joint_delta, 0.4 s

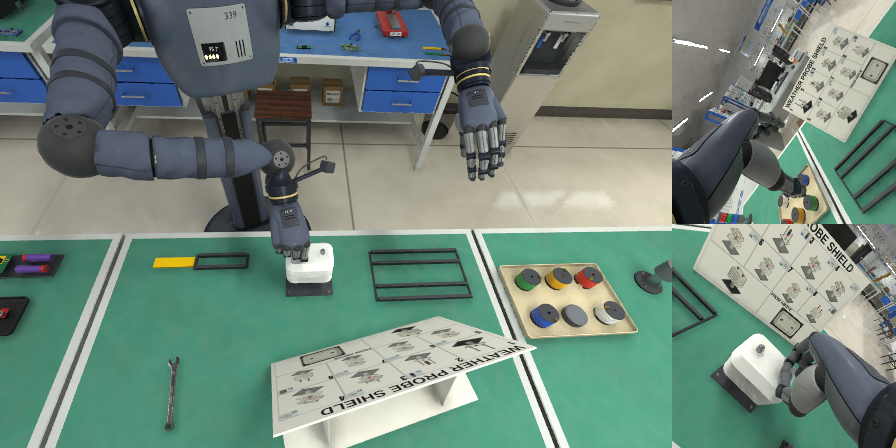R joints 80 16 -102 96 41 -80 100, 549 -1 138, 0 1 -100, 99 -16 0, 0, tips 17 40 104, 20 49 105, 7 45 63, -10 43 55, -22 42 51. L joints 108 74 -106 105 77 -34 0, 610 347 347, 42 10 -90, -77 56 -30, 92, tips 15 6 124, 21 -101 125, 4 -100 126, -12 -101 122, -27 -97 106. Torso joints 768. Camera 901 -137 763, -50 32 -80, 45 89 8

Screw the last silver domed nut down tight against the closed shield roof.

R500500500500500501499510t499487501i499520503m499499509r500498506l501497506 L500500500500500500500499t500500500i500500500m500500500r500500500l499497499
